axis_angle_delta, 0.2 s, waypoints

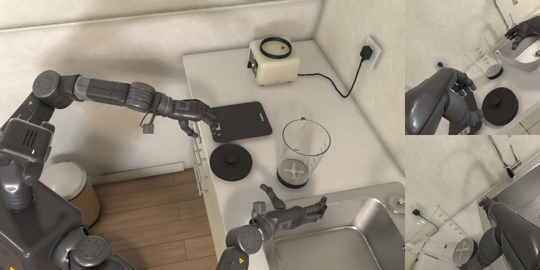R 530 -562 124, 93 30 -22, 31 -95 0, 96, tips 15 -36 106, 21 130 107, 4 130 108, -13 131 104, -30 123 86. L 536 -256 166, 23 -33 -91, -53 75 -41, 43, tips 14 -18 124, 21 -76 126, 4 -76 125, -12 -77 122, -28 -78 109. Camera -24 -629 970, 53 36 -77, 56 -83 0

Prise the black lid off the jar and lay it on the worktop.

done
